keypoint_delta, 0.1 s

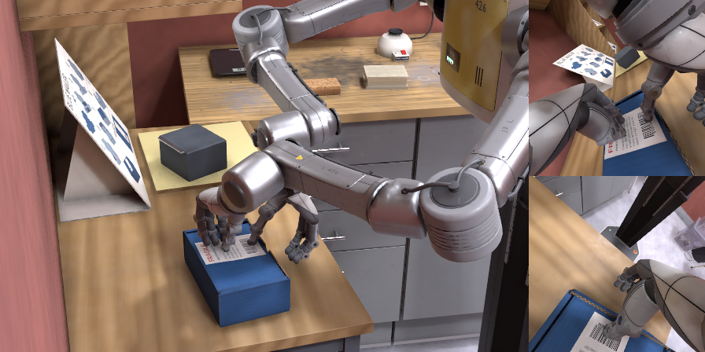R 10 857 1321, -48 86 -17, 81 51 28, 74, tips 11 5 134, 25 95 135, 6 95 135, -11 96 131. L -82 822 1282, -8 99 11, 50 14 -85, 5, tips 17 -40 135, 25 -61 135, 6 -61 135, -11 -61 131. Base. Camera 911, 0 47 88, 100 1 0

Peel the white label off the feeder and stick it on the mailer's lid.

R498503506516512507490492498t503519500i500500500m500501500r500500500 L501505501503500493499500501t500501500i500499501m500498500r500498500 B500500500
